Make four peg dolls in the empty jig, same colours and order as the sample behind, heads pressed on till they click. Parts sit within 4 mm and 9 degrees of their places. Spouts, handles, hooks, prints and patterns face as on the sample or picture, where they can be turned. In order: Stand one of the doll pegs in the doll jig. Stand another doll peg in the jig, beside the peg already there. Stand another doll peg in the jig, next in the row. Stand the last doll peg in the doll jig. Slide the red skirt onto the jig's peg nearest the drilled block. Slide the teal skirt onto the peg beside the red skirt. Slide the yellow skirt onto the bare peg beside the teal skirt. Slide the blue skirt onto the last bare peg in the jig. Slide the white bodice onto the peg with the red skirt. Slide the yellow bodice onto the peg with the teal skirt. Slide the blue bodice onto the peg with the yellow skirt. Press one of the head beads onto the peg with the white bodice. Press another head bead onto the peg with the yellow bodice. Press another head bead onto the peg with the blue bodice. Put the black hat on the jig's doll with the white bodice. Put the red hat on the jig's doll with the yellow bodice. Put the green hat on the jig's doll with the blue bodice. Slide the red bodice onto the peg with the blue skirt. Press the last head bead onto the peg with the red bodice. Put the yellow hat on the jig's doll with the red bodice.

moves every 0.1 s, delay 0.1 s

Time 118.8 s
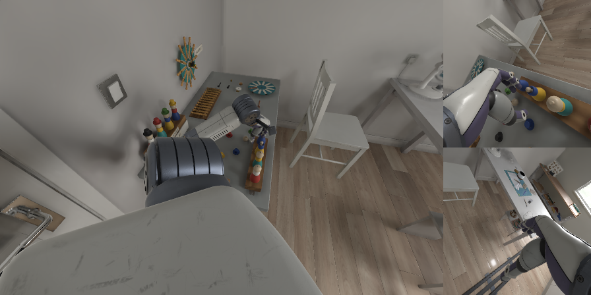C548 R630550296500600500594500533096t515488623i521606624m504606625r487607622l472604602e600524206 L538629382494600506425500434045t514483624i524423625m507423625r490460563l478461556e452613336 E571548

L489521556498503497500l500500503
L491528551498502497500r500500501
L492533545498502498500l501500501
L494535533498503498500l501500501
L496533521498503498500
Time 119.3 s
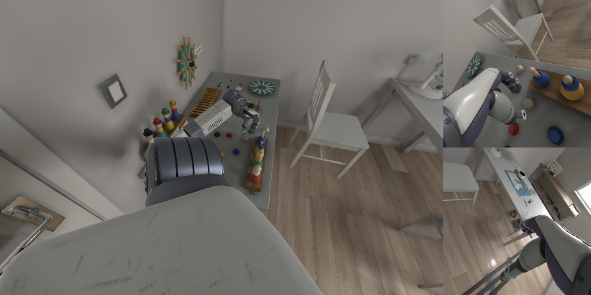C548 R630550296500600500594500533096t515488623i521606624m504606625r487607622l472604602e600524206 L534641407498600502422499437044t515483624i524424625m507424625r490460566l478461559e453611340 E571548

L498526510499502498500
L500518504499501499500
L500509501500501499500
L500504500
hold
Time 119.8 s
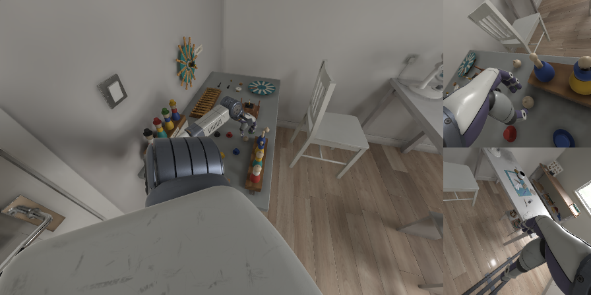C548 R630550296500600500594500533096t515488623i521606624m504606625r487607622l472604602e600524207 L533651411500600500420500440044t515483624i524424625m507424625r490460566l479461560e455612340 E571548

hold
L500509499t500495500i499504500m500505500
L500518499
L500523499i500504500m500505500
L500520500t500496500i500504500m500505500
L500514500t500496500i500504500m500505500
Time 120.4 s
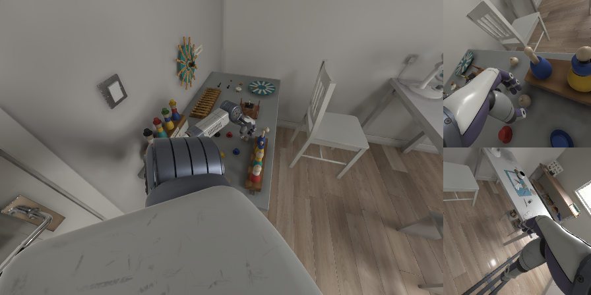C548 R630550296500600500594500533096t515488623i521606624m504606625r487607622l472604602e600524207 L533656410500600500420500440035t515478624i524427625m507429625r490460566l479461560e456614339 E571548

L500509500t500496500i500504500m500505500
L501505500t500496500i500504500m500505500
Lt500496500i500504500m500505500
Lt500501500i500504500m500499500
Lt500499500i500499501m500501500
